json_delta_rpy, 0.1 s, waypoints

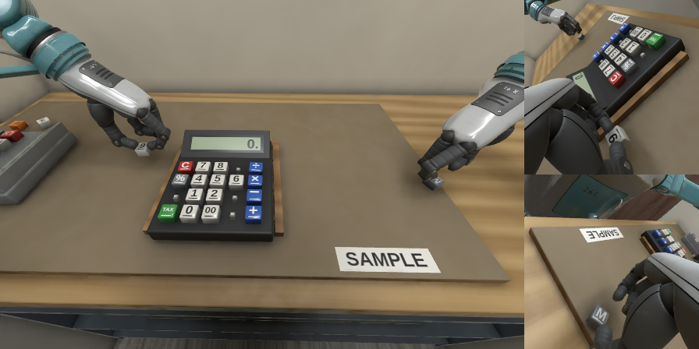R 530 -214 894, 0 0 -100, -56 83 0, 21, tips 17 21 106, 17 72 107, 6 44 74. L 487 263 905, 0 0 -100, -13 99 0, 7, tips 18 -30 107, 18 -61 108, 7 -44 69. Base. Head 11 47. Camera 257 16 1133, 67 13 -73, 19 -98 0

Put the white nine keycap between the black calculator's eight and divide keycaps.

{"right": {"position": {"x": 0.2, "y": -0.1, "z": -0.2}, "grip": 0.23, "thumb": {"thumb_x": 0.0, "thumb_y": 0.1, "thumb_z": 0.0}, "index": {"index_x": 0.0, "index_y": -0.1, "index_z": -0.1}, "middle": {"middle_x": 0.0, "middle_y": 0.0, "middle_z": 0.1}}, "left": {"position": {"x": -2.9, "y": -69.1, "z": 37.0}, "rotation": {"roll": -0.1, "pitch": 0.0, "yaw": 0.2}, "grip": 0.00, "thumb": {"thumb_x": -0.9, "thumb_y": -2.0, "thumb_z": -2.1}, "index": {"index_x": 1.0, "index_y": 5.7, "index_z": -2.5}, "middle": {"middle_x": 0.0, "middle_y": 0.0, "middle_z": -3.9}}, "base": {"forward": 0.1, "left": 0.0, "turn_left": 0.0}, "head": {"pan": -0.5, "tilt": -0.3}}
